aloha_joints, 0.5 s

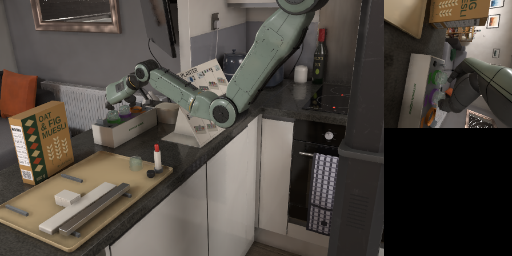R joints 5 26 86 -3 -56 -64, 808 -102 149, 45 -62 -64, 77 64 -8, 37, tips 20 18 149, 19 95 150, 7 53 89, -13 48 80. Torso joints 773. Base. Camera -173 976 603, 48 -80 -37, -86 -50 -4
[0.085, 0.453, 1.499, -0.051, -0.979, -1.110, 0.32, 0.020, 0.018, 0.149, 0.019, 0.095, 0.150, 0.007, 0.053, 0.089, -0.013, 0.048, 0.080, 0.773, 0.000, 0.000, 0.000]

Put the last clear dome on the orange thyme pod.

[0.079, 0.475, 1.511, -0.067, -1.042, -1.109, 0.33, 0.020, 0.018, 0.149, 0.020, 0.095, 0.150, 0.007, 0.053, 0.089, -0.013, 0.048, 0.079, 0.773, 0.000, 0.000, 0.001]
